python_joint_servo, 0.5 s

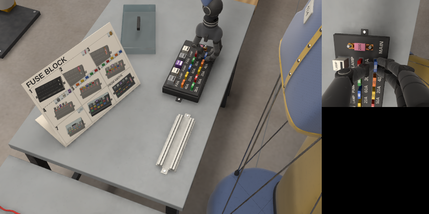R joints 79 72 -124 132 -57 -31 -23, 378 -403 68, 0 0 -100, -96 26 0, 3, tips 0 -13 176, 15 13 177, -15 12 177. Torso joints 940. Base. Camera 462 737 1251, 6 -58 -81, -99 -10 0
arm.servo_j([1.384, 1.258, -2.167, 2.311, -0.988, -0.543, -0.397])
arm.gripper.move(0.003)
arm.move_thumb(0.000, -0.013, 0.176)
arm.move_index(0.015, 0.013, 0.177)
arm.move_middle(-0.015, 0.012, 0.177)
torso.move(0.940)
base.move(0.000, 0.000, 0.000)

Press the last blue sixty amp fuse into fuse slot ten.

arm.servo_j([1.385, 1.259, -2.166, 2.311, -0.988, -0.543, -0.399])
arm.gripper.move(0.008)
arm.move_thumb(0.000, -0.016, 0.176)
arm.move_index(0.015, 0.016, 0.178)
arm.move_middle(-0.015, 0.014, 0.178)
